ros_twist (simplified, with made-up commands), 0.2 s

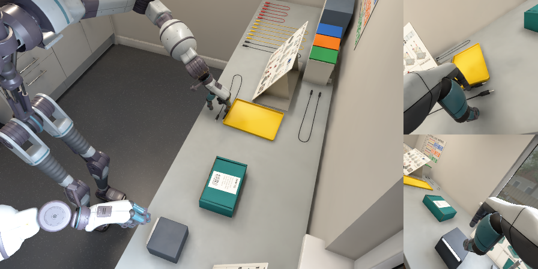R 638 -250 979, 37 20 -91, 80 43 42, 23, tips 21 28 153, 22 88 154, 9 54 93. L 654 463 809, -3 -1 -100, -98 -21 3, 34, tips 21 -21 153, 21 -96 155, 9 -54 93. Base. Camera 971 -489 1878, -25 56 -79, 92 38 -1

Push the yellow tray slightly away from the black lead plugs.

right_twist: {linear: {x: 0.000, y: 0.000, z: 0.000}, angular: {x: 0.00, y: 0.00, z: 0.00}}
right_gripper: {position: 0.022}
right_thumb: {thumb_x: 0.000, thumb_y: 0.000, thumb_z: 0.000}
right_index: {index_x: 0.000, index_y: 0.000, index_z: 0.000}
right_middle: {middle_x: 0.000, middle_y: 0.000, middle_z: 0.000}
left_twist: {linear: {x: 0.049, y: -0.007, z: -0.006}, angular: {x: 0.00, y: 0.00, z: 0.00}}
left_gripper: {position: 0.034}
left_thumb: {thumb_x: 0.000, thumb_y: 0.000, thumb_z: 0.000}
left_index: {index_x: 0.000, index_y: 0.000, index_z: 0.000}
left_middle: {middle_x: 0.000, middle_y: 0.000, middle_z: 0.000}
cmd_vel: {linear: {x: 0.000, y: 0.000}, angular: {z: 0.00}}
